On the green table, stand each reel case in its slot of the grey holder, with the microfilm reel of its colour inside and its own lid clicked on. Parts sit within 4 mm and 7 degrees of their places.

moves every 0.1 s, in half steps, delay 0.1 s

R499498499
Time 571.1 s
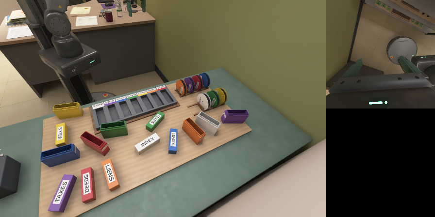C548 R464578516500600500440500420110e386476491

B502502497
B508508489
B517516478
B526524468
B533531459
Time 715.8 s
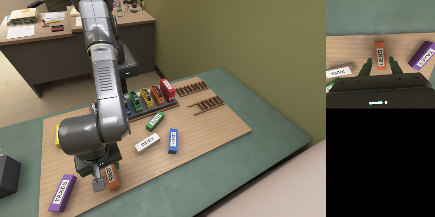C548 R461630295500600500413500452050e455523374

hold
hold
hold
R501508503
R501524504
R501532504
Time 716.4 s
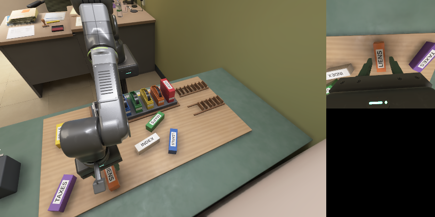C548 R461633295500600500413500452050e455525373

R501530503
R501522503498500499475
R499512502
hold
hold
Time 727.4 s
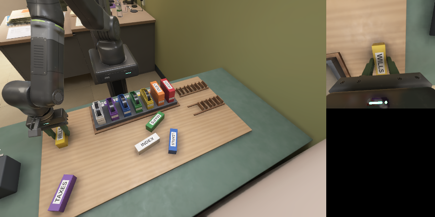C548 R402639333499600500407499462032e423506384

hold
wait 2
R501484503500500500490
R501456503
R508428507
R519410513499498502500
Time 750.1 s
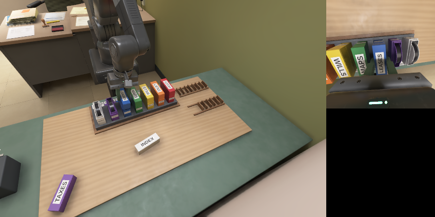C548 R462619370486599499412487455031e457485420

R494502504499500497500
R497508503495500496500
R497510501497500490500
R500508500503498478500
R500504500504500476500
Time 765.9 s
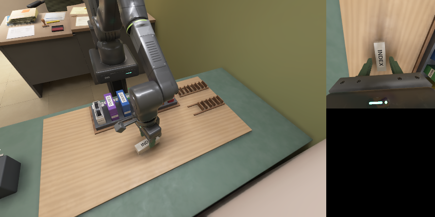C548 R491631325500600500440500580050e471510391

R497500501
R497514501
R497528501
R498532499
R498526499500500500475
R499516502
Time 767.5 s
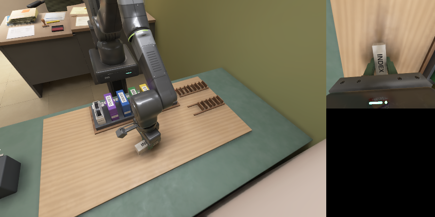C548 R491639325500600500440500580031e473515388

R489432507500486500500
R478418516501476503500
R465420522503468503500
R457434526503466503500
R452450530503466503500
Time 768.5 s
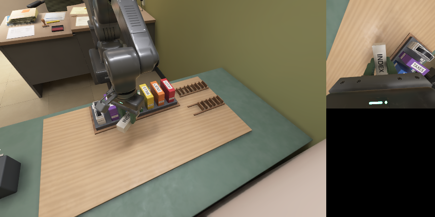C548 R472611337495600502408495539031e458494405

R441484537502464505500
R439486536502464505500
R441488537503464503500
R441488537503466503500
R442492535503466503500
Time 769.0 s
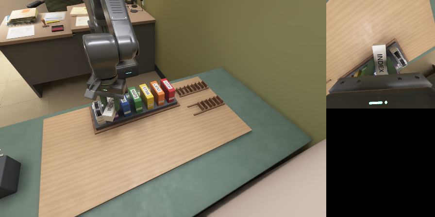C548 R456607346491600502401491505031e450487412

R444496534503464503500
R447502532502464505500
R451508532501464504500
R459518526501468503500
R471526517501472503500
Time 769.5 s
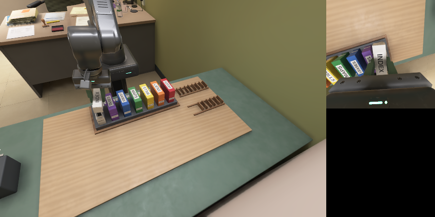C548 R440608355487599501405488471031e444483418

R483528511501480503500
R494520506
R499510502
hold
hold
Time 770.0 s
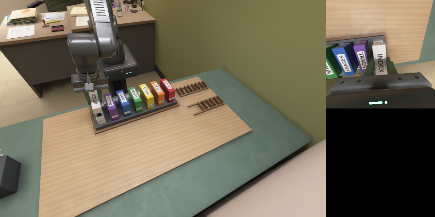C548 R436613357486599500411487457031e443484416

hold
R499504502
R499514502502498501500
R502520501
R502522501
R501518503
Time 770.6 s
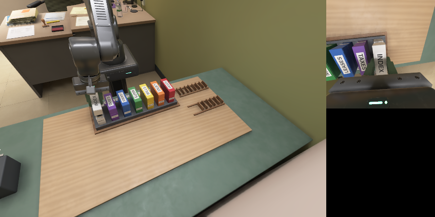C548 R436616357486599501411487456031e444485413

R499512502
R499506504
R494502504
R494502504498498499500
R497506503494498498500
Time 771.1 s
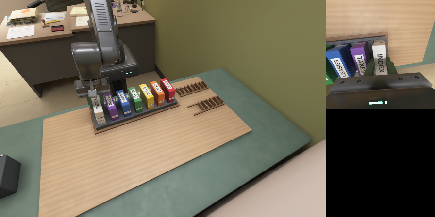C548 R436620358486599500411487456031e445486411

R499508502495500490500
R499508502501500477500
R500504500506500477500
hold
hold
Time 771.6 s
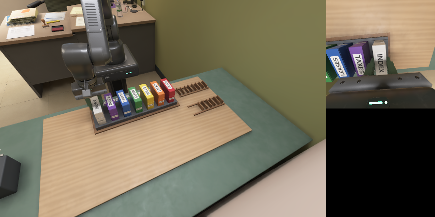C548 R436622358498600500410499456031e441487410

hold
R501508503
R501518503
R501524503
R499528502501500498500
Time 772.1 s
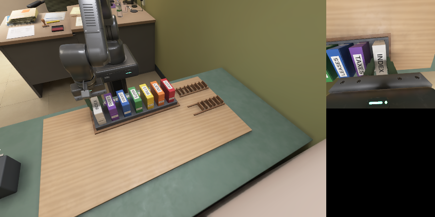C548 R436622358499600500410499456031e441487409

R499530502
hold
R501530503
hold
R501528503
R501516503
R501506503500500500512
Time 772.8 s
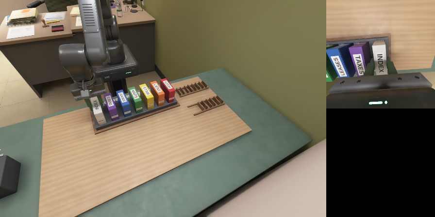C548 R436622358500600500410500456031e441487409

R501504503
hold
R501506503
R499506502
R499504502
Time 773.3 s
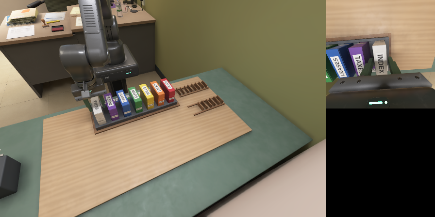C548 R436623358500600500410500456043e441487409

R499504502
hold
hold
hold
R499484502
R499458502
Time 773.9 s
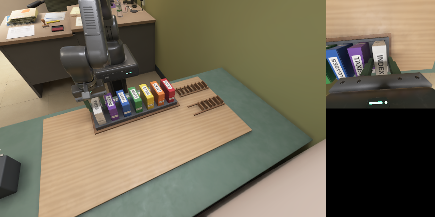C548 R436624358500600500410500456043e441488408

R501432503
R501410503
R500406500500500500540
R499422502502500501540
R499448502502500501540
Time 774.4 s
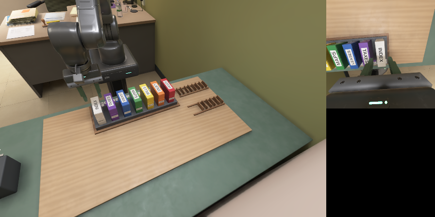C548 R436605358500600500410500456043e438480423

R499474502500500500540
R500490500500500500540
R502498501500500500533
hold
hold
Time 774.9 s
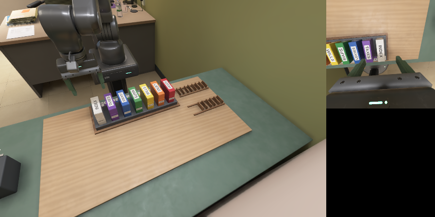C548 R436597358500600500410500456100e437478428

R499500502
hold
R499500502
hold
hold
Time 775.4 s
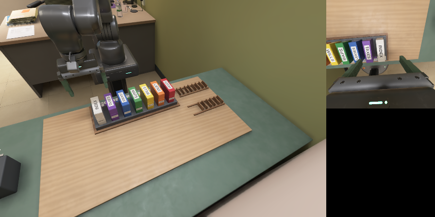C548 R436598358500600500410500456110e437478428

hold
hold
hold
hold
hold
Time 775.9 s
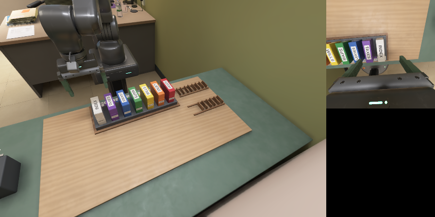C548 R436598358500600500410500456110e437478428

done
